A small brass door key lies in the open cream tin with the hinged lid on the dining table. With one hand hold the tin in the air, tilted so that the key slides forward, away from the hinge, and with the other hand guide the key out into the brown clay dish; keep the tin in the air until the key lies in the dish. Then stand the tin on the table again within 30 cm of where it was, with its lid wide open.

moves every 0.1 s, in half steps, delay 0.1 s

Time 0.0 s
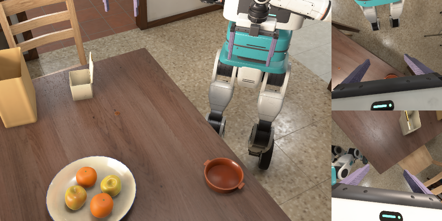C544 R453694610500600500405500531128e508627559 L578692517500600500595500469128e650640503

hold
R500504500 L500504500
R500512500e500512500 L500512500e500512500
R500522500e500524500 L500522500e500522500
R500532500e500534500 L500532500e500532500
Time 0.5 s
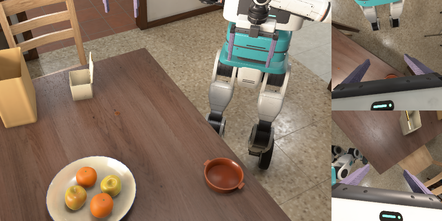C544 R453696610500600500405500531128e508630559 L578695517500600500595500469128e650643503

R500540500e500538500 L500540500e500540500
R500550500e499544498 L500550500e501546497
R500548500e499542498 L500548500e501544497
R500542500e500540500 L500542500e500540500
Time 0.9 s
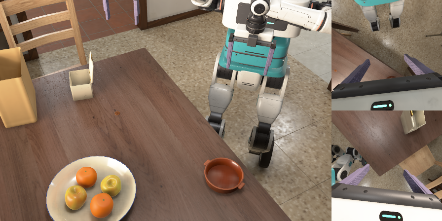C544 R453707610500600500405500531128e508639558 L578705517500600500595500469128e650652502

R500538500e500540500 L500538500e500540500
R500540500e500540500 L500540500e500540500
R500538500e500538500 L500538500e500538500
R500538500e500538500 L500538500e500538500
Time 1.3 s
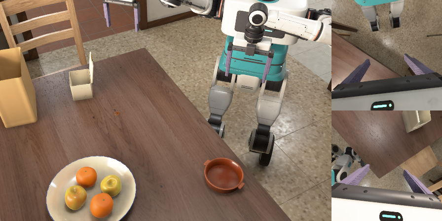C544 R453715610500600500405500531128e508648558 L578714517500600500595500469128e650661502

R500538500e500538500 L500538500e500538500
R500538500e500538500 L500538500e500538500
R500538500e500538500 L500538500e500538500
R500536500e500538500 L500536500e500538500
